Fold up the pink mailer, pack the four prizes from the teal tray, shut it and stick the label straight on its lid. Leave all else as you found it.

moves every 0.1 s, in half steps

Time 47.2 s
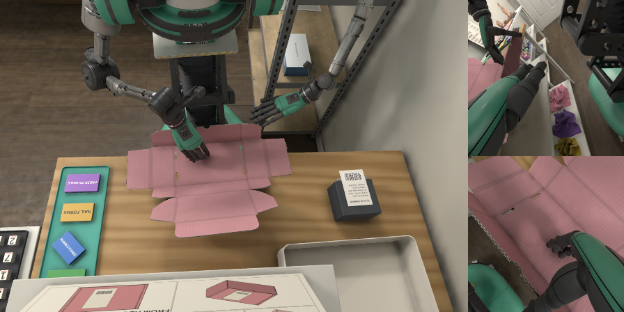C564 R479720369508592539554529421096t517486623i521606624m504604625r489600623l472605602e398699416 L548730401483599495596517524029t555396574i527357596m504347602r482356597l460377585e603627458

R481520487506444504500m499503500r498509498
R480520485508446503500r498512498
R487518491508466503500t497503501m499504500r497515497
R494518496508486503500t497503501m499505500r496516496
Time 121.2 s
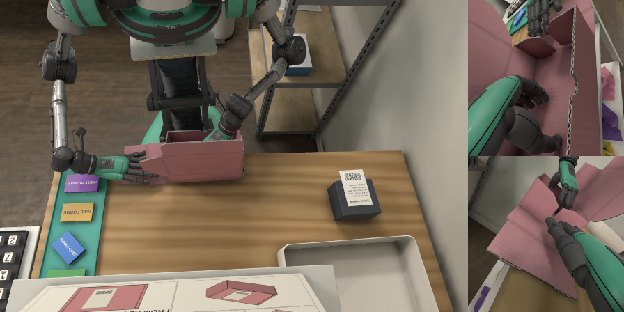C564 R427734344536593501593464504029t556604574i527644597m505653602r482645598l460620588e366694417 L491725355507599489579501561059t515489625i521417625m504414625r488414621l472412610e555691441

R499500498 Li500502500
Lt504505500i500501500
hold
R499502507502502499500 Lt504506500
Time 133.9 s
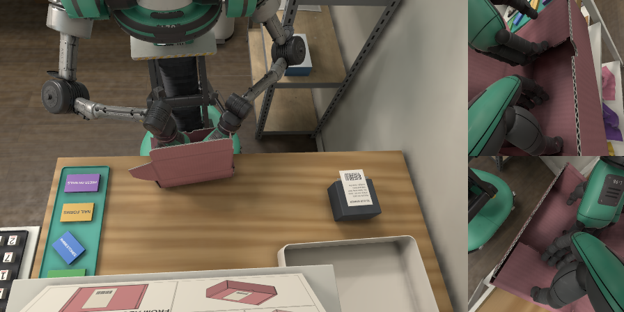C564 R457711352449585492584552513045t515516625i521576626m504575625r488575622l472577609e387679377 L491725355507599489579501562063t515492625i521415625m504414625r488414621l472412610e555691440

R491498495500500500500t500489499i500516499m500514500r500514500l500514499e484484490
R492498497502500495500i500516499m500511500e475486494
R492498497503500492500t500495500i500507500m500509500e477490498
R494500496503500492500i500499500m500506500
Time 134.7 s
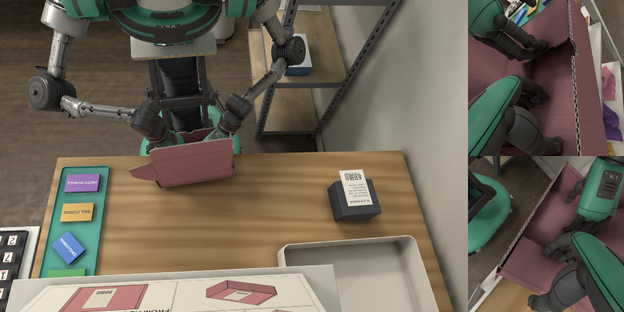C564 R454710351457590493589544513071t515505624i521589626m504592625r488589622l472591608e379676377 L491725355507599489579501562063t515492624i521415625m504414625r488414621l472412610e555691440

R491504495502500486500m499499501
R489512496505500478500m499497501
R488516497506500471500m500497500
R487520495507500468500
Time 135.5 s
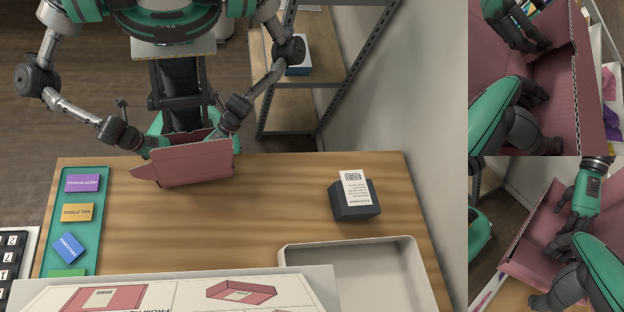C564 R450716351493600499599507515070t515505624i521589626m504590625r488589622l472591608e363679391 L491725355507599488579502562063t515492624i521415626m504414625r488414621l472412610e555691441

R489520496503500483500
R494512496 Lt501499501
R498506496
hold
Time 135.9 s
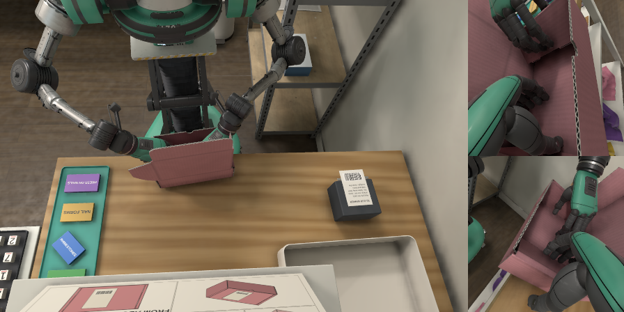C564 R449718350501600500599499515069t515505624i521589626m504589626r488589622l472591608e361680394 L491725355507599489579501562062t515492625i521414626m504414625r488414621l472412610e555691440

Rm500497499
Lt501500500
R501502497t500505500i500501500m500499500r500496500l500492501
R501504497m500500501r500495500
R499506498500498500500t500505500r500495500l500493501
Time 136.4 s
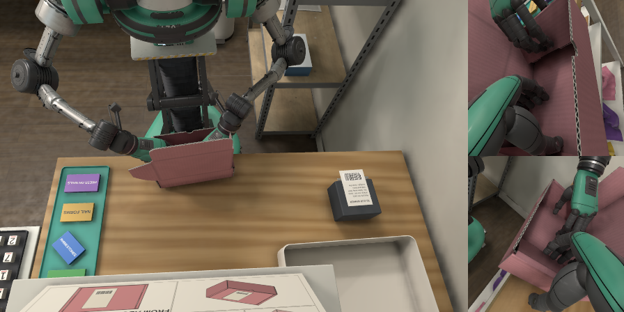C564 R449718350501600500599499515066t515508624i521590626m504589625r488586622l472585609e361680394 L491725355507599489579501562062t515492625i521415626m504414625r488414621l472412610e555691440

R499508498t500505500r500495500l500495500 Lt501500500
R499508498501498502500t500505500r500501500l500495500 Li501498500
R500508500501498502500r500501500l500496500
R498506501500498500500t500504500m500500499l500495500
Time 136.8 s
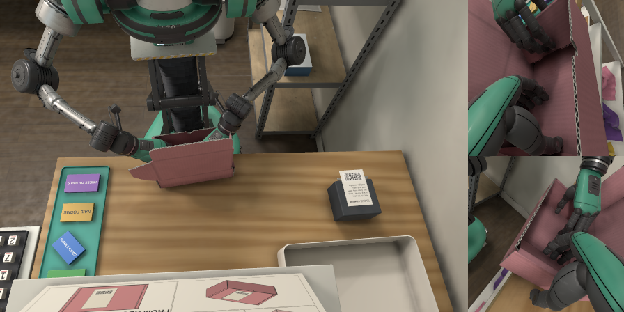C564 R449720350500600500599500517061t515513624i521590626m504589626r487586622l472579609e361680394 L491725355507599489579501562063t515492624i521414625m504414625r488414621l472412610e555691440

R497508499502498499500t500504500l500495500
R499508498l500495500
R499508498500498500500t500503500l501500500 Lt501500500
R499508498t500503500
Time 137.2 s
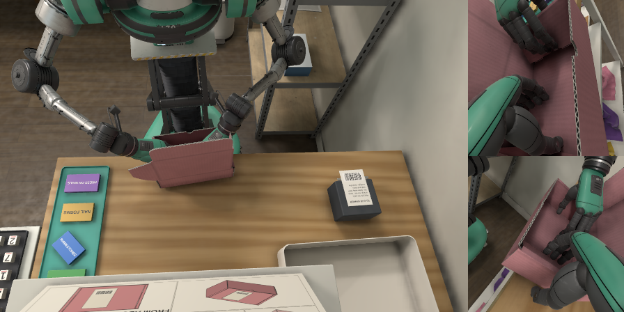C564 R449721351501600500598499518057t515517624i521590626m504589625r487586622l472574609e361680395 L491725355507599489579501562063t515492624i521414625m504414625r488414621l472412610e555691440

R499508498501498502500
R499506498t500503500
R497504499
Rt499503500 Lt501499500
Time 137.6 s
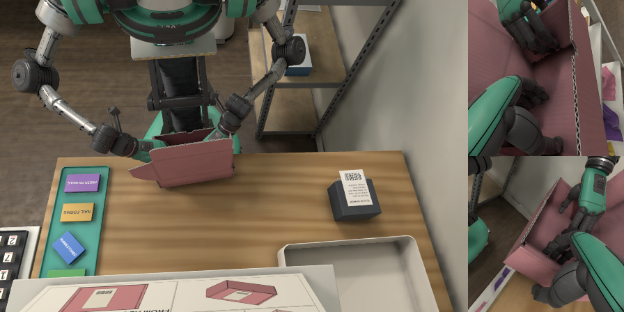C564 R448722351501600500598499519054t516520624i521590626m504589625r487586622l473576609e361681395 L491725355507599489579501562063t515492624i521414625m504414625r488414621l472412610e555691441

R496502497
Rt500502500 Li501499500
Rt500502500l499500500
R496502497t500502500l500501500
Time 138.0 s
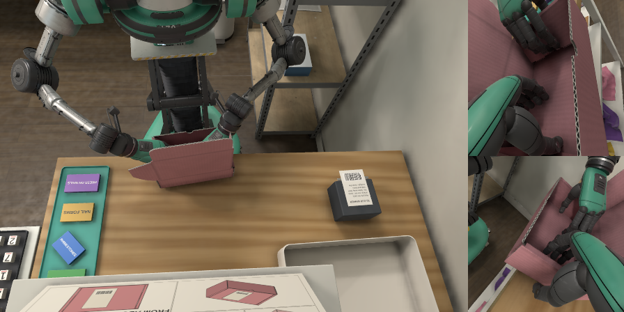C564 R448722351501600500598499519052t515523624i521590626m504589625r487586622l472577609e361680395 L491725355507599489579501562063t515492624i521414625m504414625r488414621l472412610e555691441

Rt500502500l501500500
R496502497t500502500l500499500
Rt500502500l500499500 Li501499501
R498502496t500502500 Lt501499501
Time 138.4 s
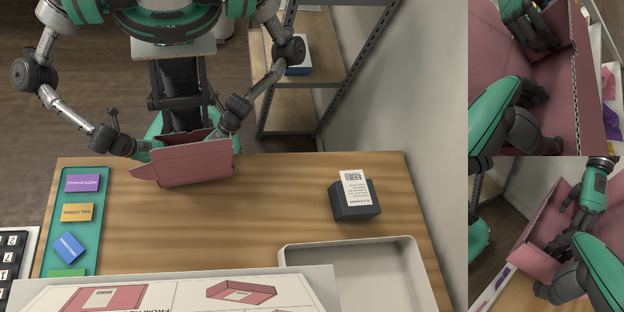C564 R447722351501600500598499519050t515525624i521590626m504589625r487587622l472578609e360680395 L491725355507599489579501562063t515492624i521414625m504414625r488414621l472412610e555691441

R498498496t500502500
R498496496t500502500
R498496496t500502500
R501496497t500502500
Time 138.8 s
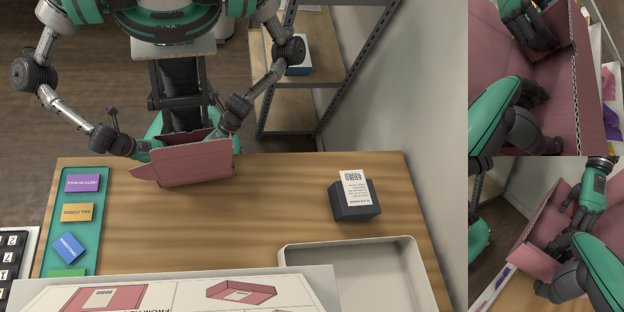C564 R447721351500600500598500519047t515527624i521590626m504589625r487587622l472578609e360680395 L491725355507599489579501562062t515492625i521414626m504414625r488414621l472412610e555691441

R501494497
Rt500502500
R499496498
R499496498t500502500
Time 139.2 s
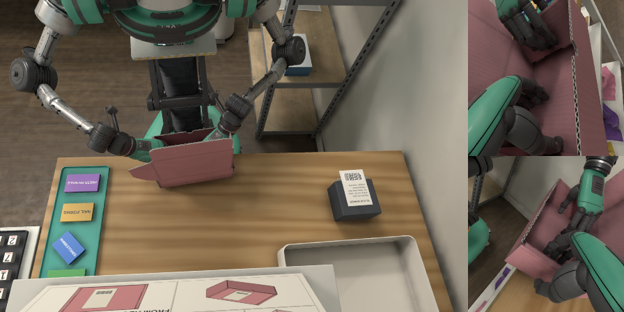C564 R447720351501600500598500519045t516529624i521590626m504590625r487587622l472577609e360680395 L491725355507599489579501562062t515492625i521415626m504414625r488414621l472412610e555691440

R501494497
R501496497t499502500
hold
hold
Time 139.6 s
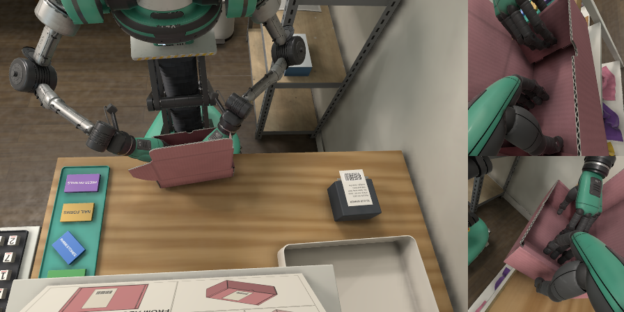C564 R447719351501600500598499519043t515532624i521590626m504590625r487587622l472577609e360680395 L491725355507599489579501562062t515492625i521415626m504414625r488414621l472412610e555691440

Rt500501500l500501500
Lt501499500
Rt500501500
hold
Rt500501500
hold
Rt501502499i500497500m500498500l500509500
Rt501503498
Ri500496500m500497500l500506500 Li502499500
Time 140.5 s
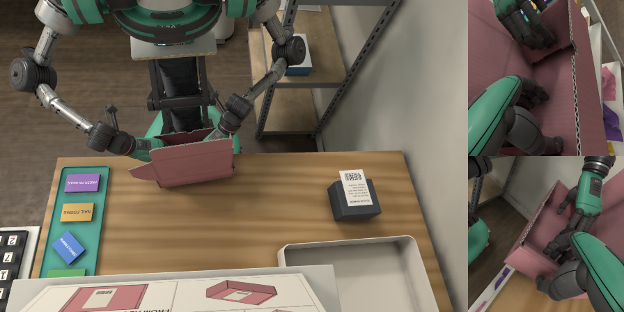C564 R447719351501600500598499519039t516535623i521589625m504589625r487587622l472586609e360680395 L491725355507599488579502562062t515492624i521414626m504414625r488414621l472412610e555691441

Rt500502499
R498500496
R498498496 Li501499500
R501496497r500499500
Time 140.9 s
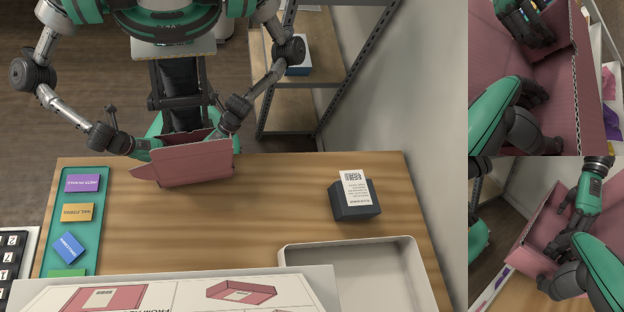C564 R447719351501600500598499519037t516536622i521588625m504588625r488586622l472586609e360679395 L491725355507599489579501562063t515492624i521414625m504414625r488414621l472412610e555691440

hold
R501498497
Rr500499500
Li501500500
R499500498
hold
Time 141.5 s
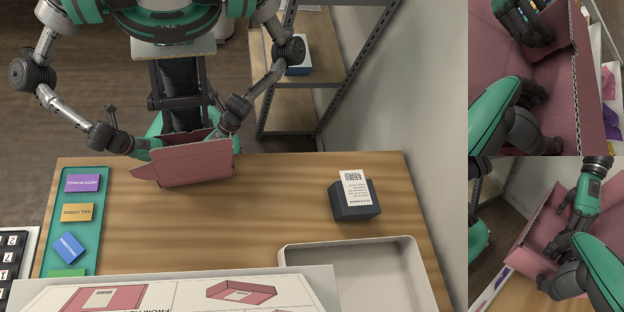C564 R447718351501600500598499519037t516536623i521588625m504588625r488585622l472586609e360679394 L491725355508599489579501562063t515492624i521414625m504414625r488414621l472412610e555691440

Li501500501
hold
Lt500499500
R501502497r500499500
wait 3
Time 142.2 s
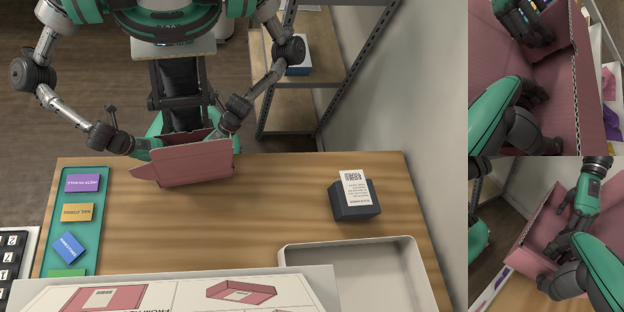C564 R447718351501600500598499519036t516536623i521588625m504588625r488585622l472586609e360679394 L491725355507599488579502562063t515492624i521415625m504414625r488414621l472412610e555691441

R501500497
R501498497
hold
R501498497
R501498497
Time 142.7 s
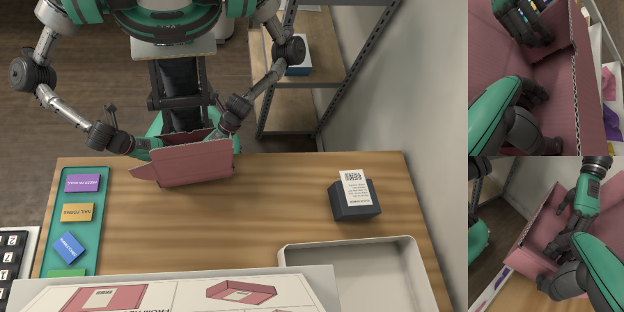C564 R447718351501600500598500519037t516536623i521588625m504588625r488585622l472586609e360679394 L491725355507599488579502562063t515492624i521415625m504414625r488414621l472412610e555691441

R501498497
hold
Rr500499500
Lt501498501
R499502498
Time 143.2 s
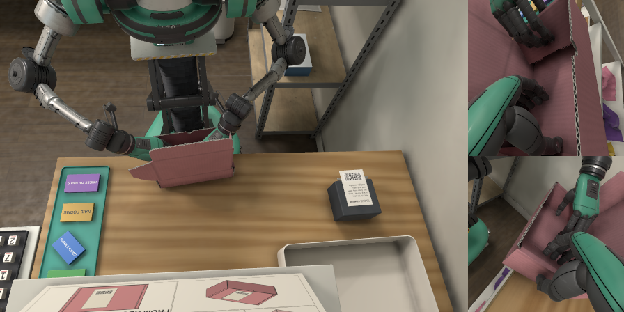C564 R447717351501600500598499519037t516536623i521588625m504588625r488585622l472586609e360679394 L491725355507599488579502562063t515492624i521415625m504414625r488414621l472412610e555691441

R498510496500500496500
R496518497501500493500
R496522497503500492500
R496522497503500492500r500499500
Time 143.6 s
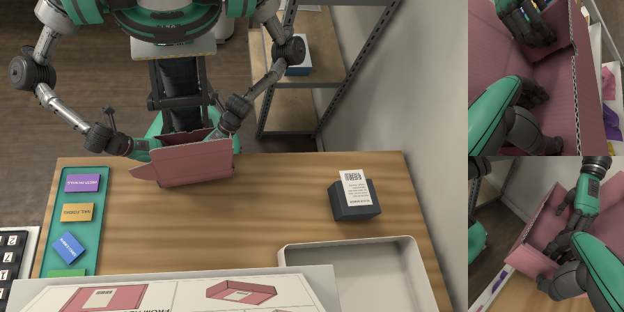C564 R447720351505600500598495519036t516536622i521587625m504587625r488584622l472586609e359680396 L491725355507599489579501562062t515492625i521414625m504414625r488414621l472412610e555691440

R496524495503500492500
R496522495503500492500
R498514496502500495500
Rt500501500i500499500 Lt501499500
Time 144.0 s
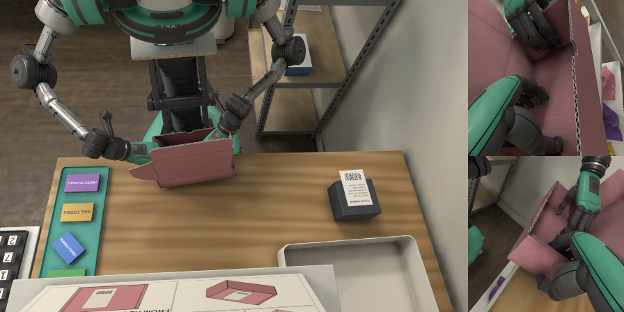C564 R446723351511599502598489519035t516537622i521587625m504587625r488585622l472586609e358681399 L491725355507599489579501562062t515492625i521414625m504414625r488414621l472412610e555691440

Rt500502500i500498500m500499500
Rt500503499i500497500 L501502497500500500500
Rt500504499m500498500
Rt500504499i500496500m500498500
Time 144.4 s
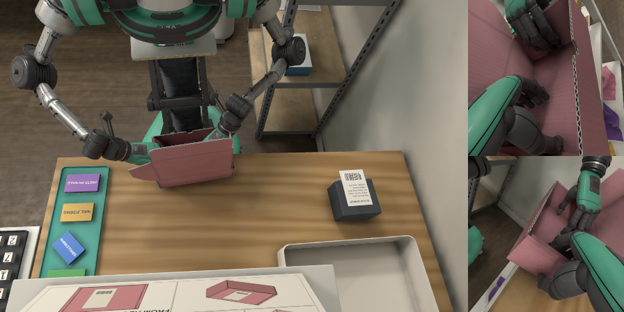C564 R446724350511599502598489519032t516539622i521585625m504586625r488584622l472586609e358681399 L491725354507599488579501562062t516491625i522414626m504414625r488414621l472412610e555691440

Rt500505498m500498500r500498500 Lt499500500i499500500
Rt501506498i499495500m500497500
Rt501507498r500498500 Lt499501500
Rt501508498i500495500m500497500r500497500
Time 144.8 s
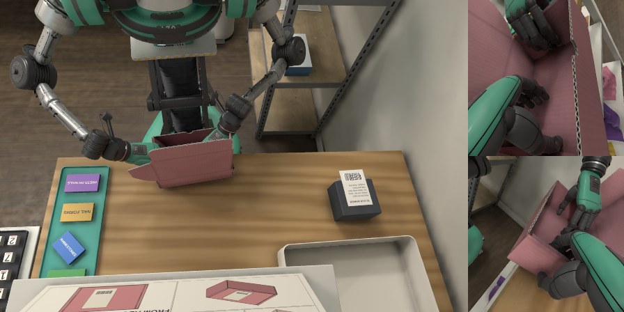C564 R446724350511599502598489519028t516541622i521583625m504584625r488583622l472586609e358681399 L491725354507599488579501562062t515491625i521414626m504414625r488414621l472412610e555691440

Rt501509497i500494500m500497500
R502498499t501510496i500493499m500496499r500497500 Lt501501499
R504496498t501511496i500492499m500496499r500497500
R504494498t501512495m500496499r500497500 Li500500499
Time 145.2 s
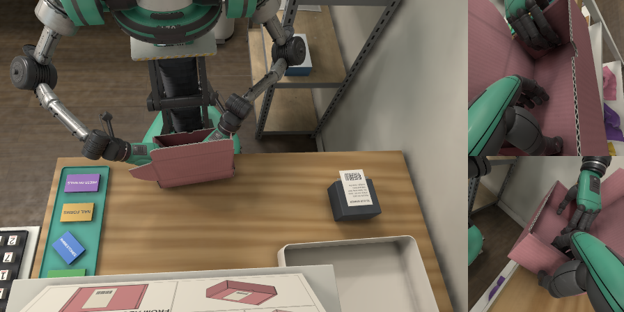C564 R446724350511599502598489519023t516543621i521580625m504581624r488581622l472586609e359681398 L491725354507599488579502562062t515492624i521415626m504414625r488414621l472412610e555691441

Rt501513495i500493500
Rt501515494i499492499m500496500r500497499 Lt500500501i501499500
Ri499491499l500499500
Rt501517493i500490499m500495500
Rt501518492i500489499m500495499r500497500
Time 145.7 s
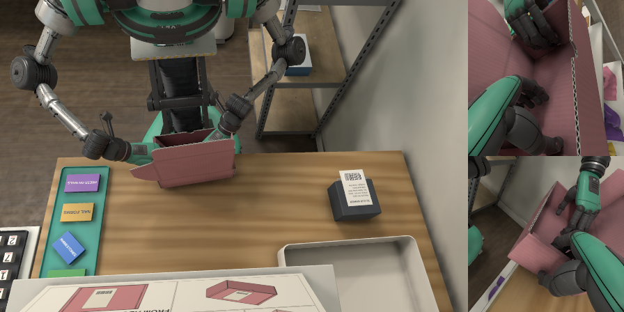C564 R447723350511599502598489519021t516543622i521580625m504580625r488580621l473585609e359681398 L491725354507599488579502562062t515492625i521415625m504414625r488414621l472412610e555691441

Rt502520491i500488499m500494499l500499500 Li501498500
Rt502521490i499487498m500493499
Rt502522489r500496500
Rt502523489i500486498l500499500 Lt500499499
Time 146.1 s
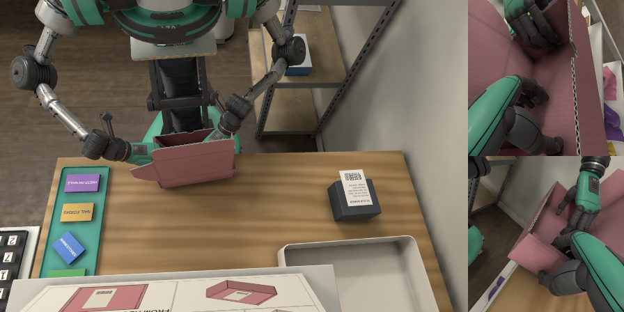C564 R447723350511599502598489519021t516544622i521579625m504580625r487579622l473584609e359681398 L491725354507599488579502562063t515492625i521415625m504414625r488414621l472412610e555691441

Rt502524488i500486498m501493499 L498508501
Rt503525487i500485497m501492498r500495499 L498512501
Rt503526486i499484497l500499500 L501516502
Rt503527485m500491498 L501518502t500499501i501497501
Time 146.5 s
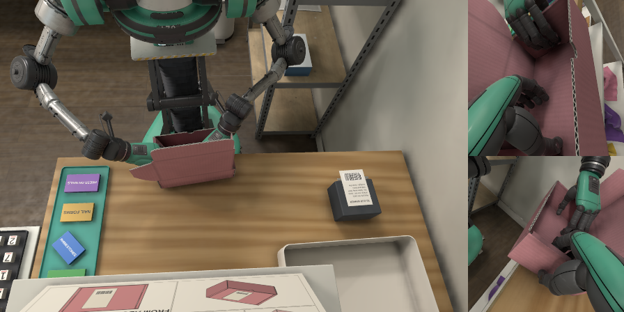C564 R446723350511599502598489519017t516545622i521577625m504577625r487577621l473583609e359681398 L490725354507599487579502562062t514493624i521416625m504414625r488414621l472412610e555691441

R504494500499500503500t503528484i500484497r501496500 L501520502t501499501
R506492499t503528484i500485497r501496500l500499500
R508490498499500503500t503529483i500485497m500493498r500496500 Li502495500
R509490500499500503500t503531482i499485497r500496499 Li502494500
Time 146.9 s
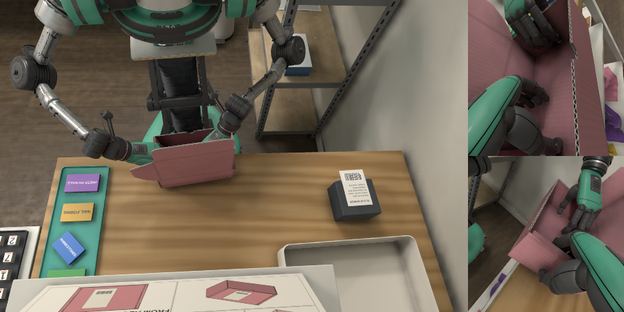C564 R446723350508600501598492519012t516547622i521573625m504574624r488574621l473582609e359681398 L490725354507599487579503562063t514493624i520417625m504414625r488414621l472412610e555691441

R509490500499500503500t504532481i499485497m500494499r500496499l500499500 Lt502498500
R509490500501500502500t504533480i499486496m500494499r500496500 Lt502497500i502493500
R512488501501500502500t504533479i500485496m500494499r500497500
R512486501499500503500t504533479i500485496m500494499r500496500l499499500 Li503491501
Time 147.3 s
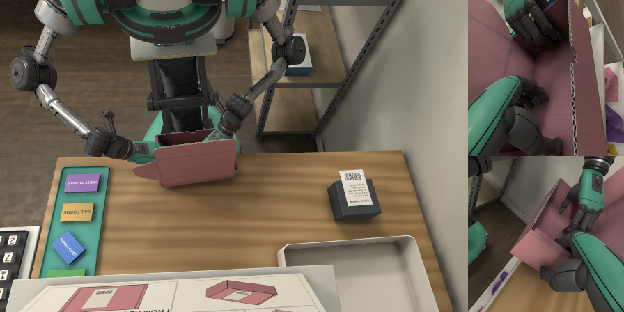C564 R446722350505600501598495519004t516551621i521569624m504570624r488571621l473581609e359680397 L490725354506599487579503562062t514493624i520417625m504414625r488414621l472412610e555691441

R511486499499500503500t504533478i500484495m500493498r500495499 Lt502497501
R511488499501500502500t504535477l500499500 Lt502496501i503491501
Ri499483495l500498500
Ri499484495 Lt502497500i503490500
R508490498499500498500t504536476 Li503489500
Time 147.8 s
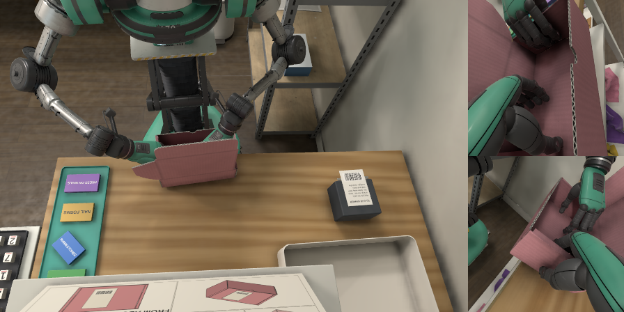C564 R446722350503600501598497519003t516551622i521569624m504570624r487570621l472579609e360680396 L491724354506599486579504562062t514492625i520417625m504414625r488414621l472412610e555691441

Rr500495499l500498500 Lt503497500
R511492499t503525486i500489497m501496499r500497499l500499500
Rt500506497i500497499m500499499r500499500l500501500 Li504488500
R511494499t500499500i500501500m500501500r500501500
R513496498t500500499i500502500m500502500r500502500l500503500
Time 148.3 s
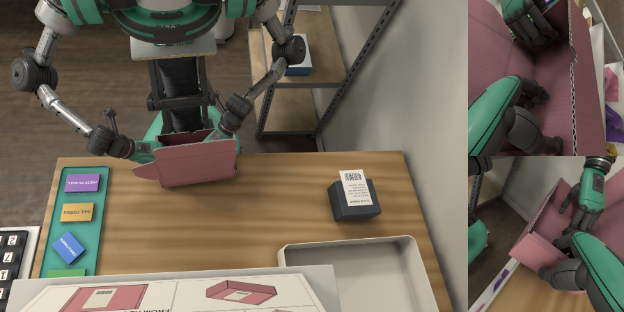C564 R447722350503600500598497519007t516546624i521568624m504569623r487569621l472579609e360680396 L490725354507599487579503562065t514492624i523410626m504414625r488414621l472412610e555691441

R509500500t500501498i500503500m500503500r500503500l500503500
R507502501t500502498i500504500m500503500r500504500l500503500 Li500499499
R506502499t500494499i500508501m500507501r500507500l500507500 Lt505497500i499501499
R506504499t500481499i500509501m500509501r500508500l500508500 Li499503499
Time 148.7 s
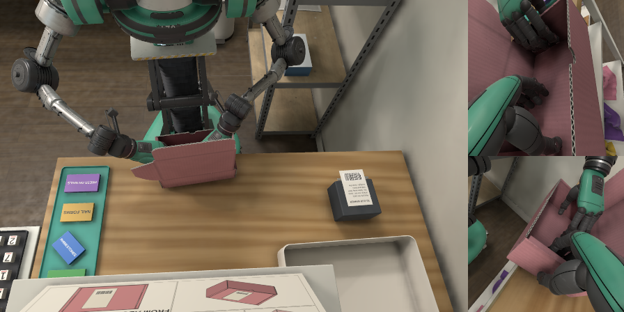C564 R448722350504600500598496519018t515540624i521574625m504574624r487574621l472584610e361681396 L490725354508599488579501562067t513492624i523406625m504414625r488414621l472412610e555691440

R506496499t500476499m500507501r500505500l500505500 Lt506497500i499504500
R505470497501504502500t500481500i500502500m500502501r500501500l500499500 Li498506501
R505446497500508504500t500493501i500498500m500498501r500498500 Li498508501
R504438498500508504500i500497500m500496500r500496500l500496500 Lt507496501i498509501
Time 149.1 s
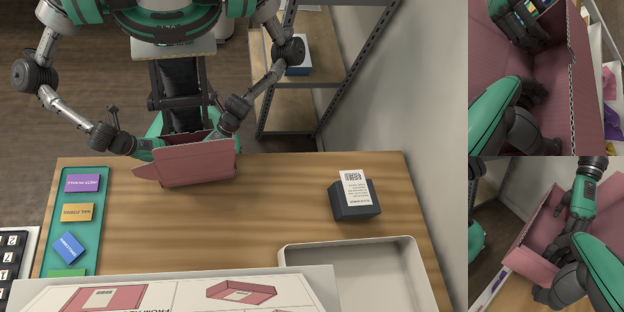C564 R449716350502600500599498516046t515518624i521579625m504579625r487578621l472586610e361680394 L490725354508599488579501561067t513493624i522407625m504414625r488414621l472412610e555691440

R501440497501510502500t500502501i500496500m500496500r500495500l499499499 Li498510501
R495450498500516496500i500496500m500496500l500496500 Li498510501
R487464500499526489500i500496500m500496500l500495500 Lt508495501i499510501
R477484502501534484500l501494500 Li499510500
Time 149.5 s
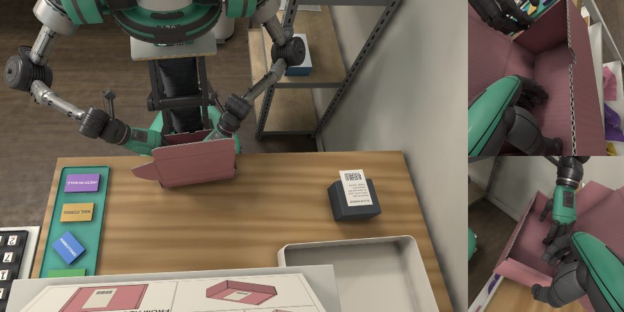C564 R448705350505600499600495504039t515520625i521574625m504574625r487574621l472582609e357677395 L490725354507599488579502561065t514493624i521412625m504414625r488414621l472412610e554691440

R472500502502534481500m500499500l500495500 Li500510500
R483504502501520488500l500496500
L504520503t508494501
hold
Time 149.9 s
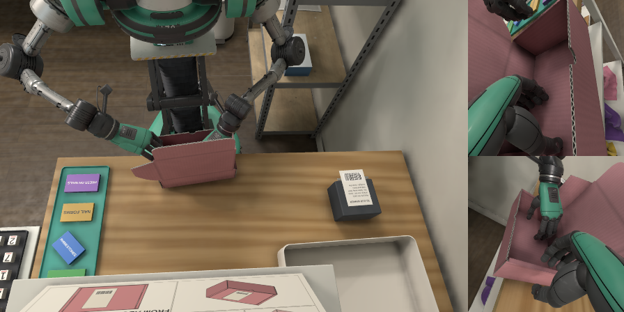C564 R445705351514599498598486488038t515520625i521573625m504573625r487573621l472576609e350675403 L490725354508599488579502561063t514493625i520415625m504414625r488414621l472412610e555691440

R503502496500500500500
R501500497 Lt508494500
hold
hold
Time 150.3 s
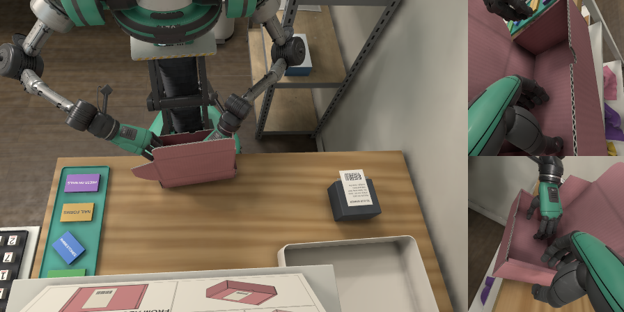C564 R445705351514599498598486488038t515520625i521573625m504573625r487573621l473576609e350675403 L490725354508599488579502561062t515492625i520416625m504414625r488414621l472412610e555691440

R462488490519510498500t500499500i500501500m500501500r500501500l500501500 L502508504i501505500
R419474479537518498500t500493500i500507500m500507500r500507500l500506500 L502496504503500501500t508494500
R399470475545520496500t500488500i500512500m500512500r500513500l500512500 L495488503505504497500i501504500
R403470474546522494500t500484500i500516500m500516500r500516500l500513499 L488480499507510497500t501500500i500498500
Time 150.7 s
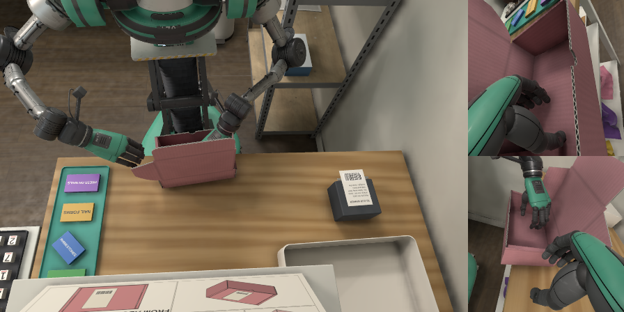C564 R429700348518596522595489472055t515512625i521582625m504582625r487583621l472586610e345669405 L490723354509599490580498559054t522487625i521421625m504414625r488414621l472412610e555691439

R427476464544526490500 L485482501510516493500t495504500i500495500
R457482452541530485500 L481490502513520489500t493505500i500495500
R487488442535534481500l500502499 L480492501514520489500
R511492435531536476500 L479494499517520490500i500498500
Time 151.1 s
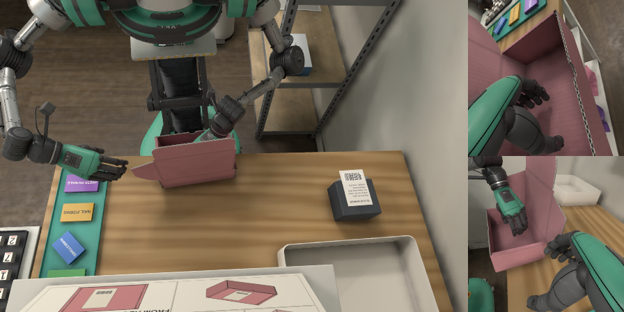C564 R422696337537583542584489447073t515503625i521591625m504591625r487591621l473591608e346669403 L486721355516599498588487547061t516491625i521415625m504414625r488414621l472412610e552690429

R522496434528538475500l500501500 L479494501517522490500
R524496435528538475500l500499501 L479494501514522489500
R524496435528538475500l500499500 L479494501514522489500
R522498436528538475500l500501500 L481498502514520491500
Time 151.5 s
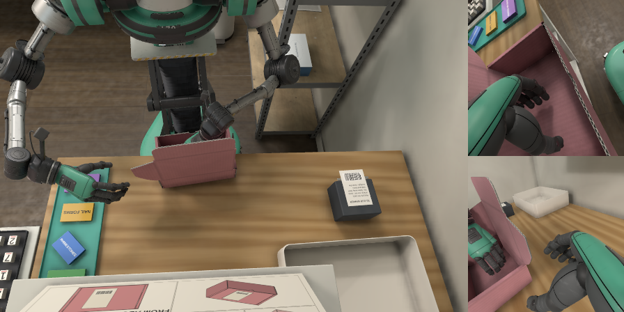C564 R428694323564564543563489424073t515503625i521591625m504591625r487591621l473590609e353675398 L482720355525597506592475529062t515492625i521415625m504414625r488414621l472412610e547689418

R522498436528538475500 L487508502509512496500
R526496439526538476500 L496518500
R538496442526536476500 L500518500
R552496451525532479500 L501516502
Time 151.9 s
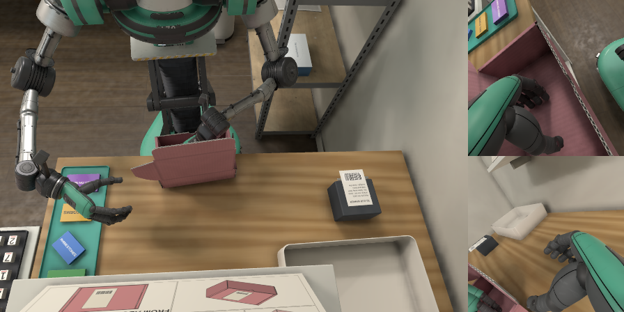C564 R436692309584542535539497408073t515503625i521591625m504591625r487591621l473592608e360680395 L481723356526596508593473525062t515492625i521415625m504414625r488414621l472412610e545689416

R575496477516514488500 L501516502
R588496504505496496500e532508478 L503520501
R562498523500488500500 L505520502i500497500
R523500533498488501500
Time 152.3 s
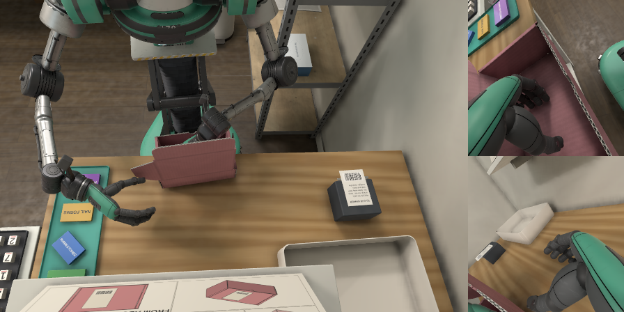C564 R450691311585537538541500409073t515503625i521591625m504591625r487591621l473592608e366682391 L480723355524597507593475526060t515492625i521418625m504416625r488414621l472412610e545689416

R502502537500488500500 Li500495501
R498502537500488500500 L505518502i499494501m500497501
R500502538500492500500
R500506538500496500500t500499500 Li500493501
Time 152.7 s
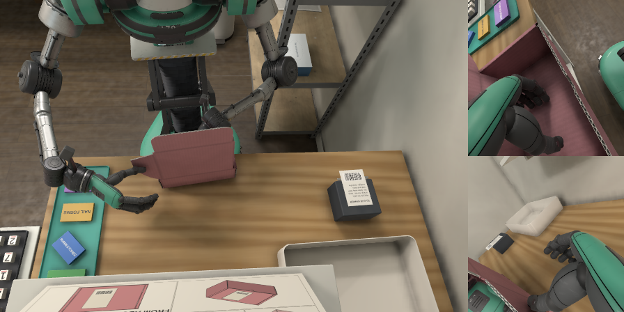C564 R450692320582537544547500412071t515505625i521591625m504591625r487591621l473592608e364683395 L480723355523597507594476526060t515492625i521418625m504416625r488414621l472412610e545689416

R500508538 Li500492501m500496501
R501508539 Li500491500
R508510540t500495499
R516510537t499497499i500497500m500497500r500497500l500498501 Li499490500m500496501
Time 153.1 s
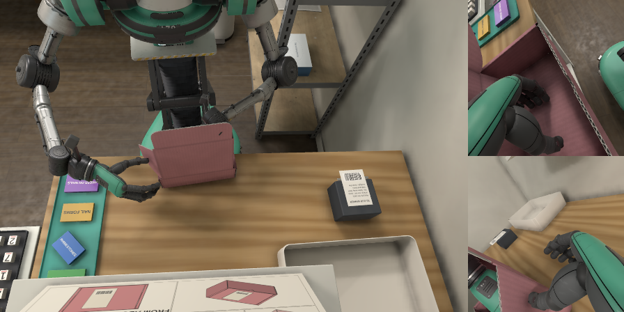C564 R450693328582537544547500412068t515507625i521591625m504591625r487591621l473592608e360683401 L480723355523597507594476525060t515492625i521418625m504415625r488414621l472412610e545689417

R523508533t500501500m500499500 Li499489500
R529504528t501512500i500493501m500496500r500494500l500495501 Lm500496501
R536498518t502527497i500485500m500492499r500494500l500495500 Li499488500
R540494510t502531494i500483499m500490499r500494500l500495500 Lm500496501
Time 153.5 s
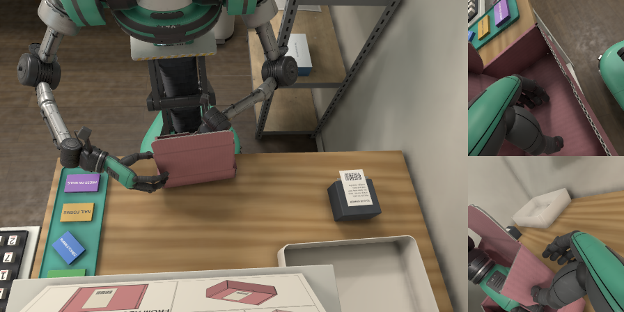C564 R456693334582537544548500412043t516523624i521579626m504584625r487584621l473585609e359684403 L481723356524597507594475525061t515492625i521417625m504415625r488414621l472412610e545689417

R541492498t503538488i500477496m500485498r500493500l500494500 Li500487500
R539492493t502521493i500487497m500490499r500493500l500494500 Li500487499
R525494492t502516494i500483496m500488498r500492500l500492500
R512496497t502509497i500485496m500489499r500489500l500489500 Li500486499m500496501
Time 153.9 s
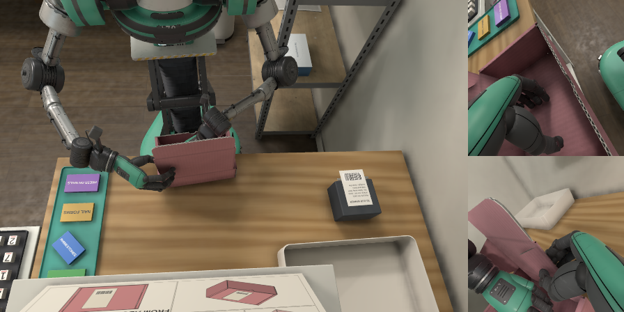C564 R462692333582537544547500412007t516544618i521564623m504569623r487575621l473577609e362685401 L481723355523597507594475525061t515492625i521417625m504415625r488414621l472412610e545689417

R505496497t501510497i500486497m500490499r500489500l500489500
R505496497t502513495i500486496m501493499r500491500l500491500 Li499485499
R508496498t503517493i500485495m501495499r500494500l500494500
R508496498t503519491i499483494m500495499r500495500l500496500 Li500484499
